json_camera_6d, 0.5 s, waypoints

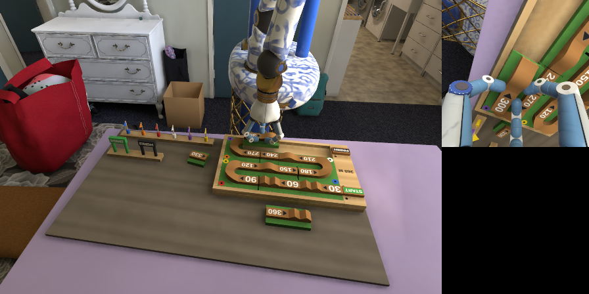R 129 -24 847, 0 77 64, -15 64 -76, 28, tips 0 -26 132, 17 12 131, -16 12 131. Base. Camera 594, 0 -76 -65
{"arm": {"position": [0.129, -0.024, 0.847], "rotation": [0.988, 0.101, -0.114, -0.152, 0.635, -0.757], "gripper": 0.028, "thumb": [0.000, -0.026, 0.132], "index": [0.017, 0.012, 0.131], "middle": [-0.016, 0.012, 0.131]}, "base": [0.000, 0.000, 0.000]}

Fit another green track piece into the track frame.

{"arm": {"position": [0.130, -0.016, 0.855], "rotation": [0.988, 0.109, -0.107, -0.152, 0.623, -0.767], "gripper": 0.013, "thumb": [0.000, -0.018, 0.129], "index": [0.018, 0.006, 0.130], "middle": [-0.016, 0.005, 0.128]}, "base": [0.000, 0.000, 0.000]}
